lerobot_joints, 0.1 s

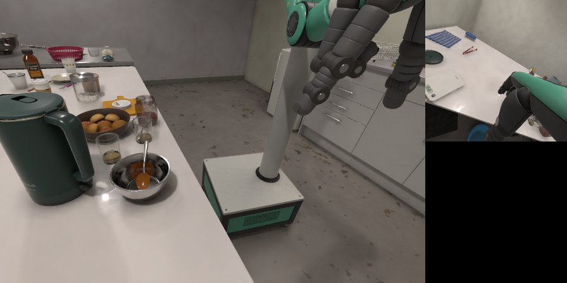R joints -80 48 77 -40 -111 60, 323 671 1108, 0 0 -100, 100 0 0, 83, tips 21 -14 152, 22 125 154, 9 54 95. Camera 552 848 1185, -26 -79 -55, -96 27 8
{"j1.pos": -79.7, "j2.pos": 48.0, "j3.pos": 76.6, "j4.pos": -39.5, "j5.pos": -111.4, "j6.pos": 60.5, "grip.pos": 69, "thumb_x.pos": 21.4, "thumb_y.pos": -13.7, "thumb_z.pos": 151.9, "index_x.pos": 21.9, "index_y.pos": 124.5, "index_z.pos": 154.4, "middle_x.pos": 8.7, "middle_y.pos": 54.1, "middle_z.pos": 95.1}

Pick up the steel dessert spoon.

{"j1.pos": -79.1, "j2.pos": 46.2, "j3.pos": 79.2, "j4.pos": -39.4, "j5.pos": -110.6, "j6.pos": 58.4, "grip.pos": 59, "thumb_x.pos": 21.4, "thumb_y.pos": -2.7, "thumb_z.pos": 152.9, "index_x.pos": 21.9, "index_y.pos": 113.5, "index_z.pos": 154.4, "middle_x.pos": 8.3, "middle_y.pos": 54.0, "middle_z.pos": 93.0}
